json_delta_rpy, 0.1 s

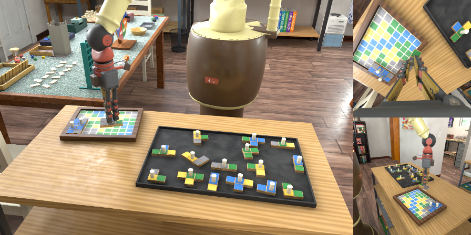R 662 -214 106, 0 2 -100, 42 91 1, 12. Camera 1436 408 668, -78 -37 -51, -43 90 0

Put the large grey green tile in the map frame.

{"arm": {"position": {"x": 4.0, "y": -20.6, "z": -3.2}, "rotation": {"roll": -0.1, "pitch": -0.1, "yaw": -2.8}, "grip": 0.00}}
